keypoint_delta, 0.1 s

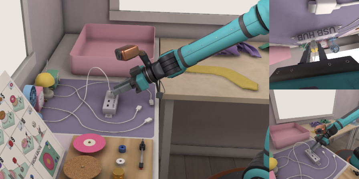R -48 669 1254, -86 50 4, -5 -1 -100, 25. Base. Camera 727, 1 47 88, 100 -2 0

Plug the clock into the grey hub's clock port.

R510470499519531490523532490
